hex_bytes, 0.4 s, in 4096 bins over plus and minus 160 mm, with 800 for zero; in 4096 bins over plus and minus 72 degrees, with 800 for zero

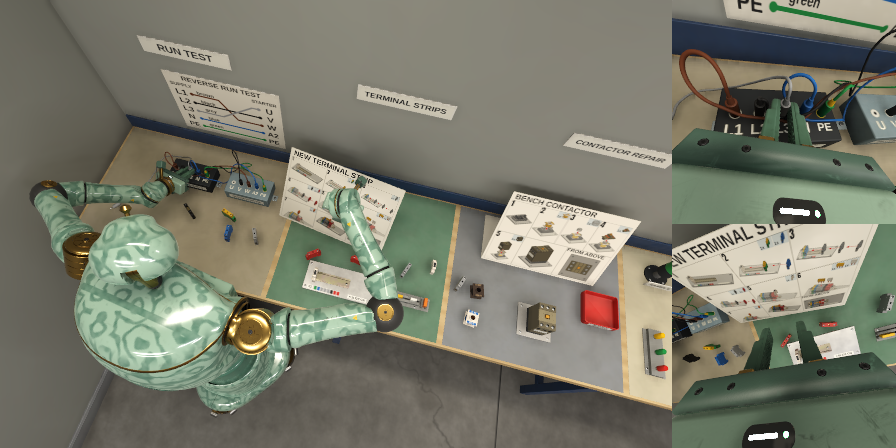R 60 1101 553, 2 92 38, 93 13 -35, 34. L -519 1341 829, 39 48 79, 89 1 -45, 12. Base. Camera 1415, 3 91 42, 100 -4 0

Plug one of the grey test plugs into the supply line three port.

800800800800800800B0F81D8007EE800800800FED800800800
